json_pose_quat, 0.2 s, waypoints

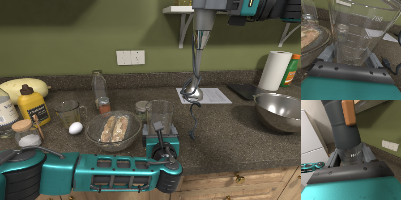R 577 -175 444, 42 91 3, 91 -42 0, 61. L 575 -81 58, 99 -4 -13, -4 -100 0, 85. Camera 132 -9 409, 88 -8 -46, -10 -100 0
{"right": {"position": [0.577, -0.175, 0.444], "rotation": [0.386, -0.587, -0.373, -0.606], "gripper": 0.061}, "left": {"position": [0.575, -0.081, 0.058], "rotation": [0.013, 0.752, -0.017, 0.659], "gripper": 0.085}}

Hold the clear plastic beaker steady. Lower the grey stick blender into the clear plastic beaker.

{"right": {"position": [0.561, -0.167, 0.441], "rotation": [0.434, -0.555, -0.419, -0.573], "gripper": 0.052}, "left": {"gripper": 0.079}}
